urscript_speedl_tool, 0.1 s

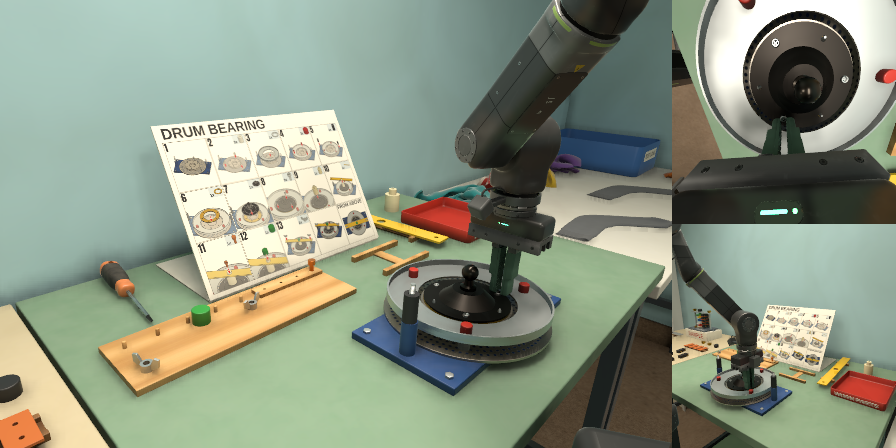R 266 336 662, 1 100 0, -70 0 71, 8. Base. Camera 1239, 1 34 94, 100 -2 0

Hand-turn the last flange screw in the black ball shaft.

speedl(in_tool([0.003, -0.013, 0.000, -0.03, 0.04, 2.05]), a=5)
rq_move(255)
set_base([0.000, 0.000, 0.00])
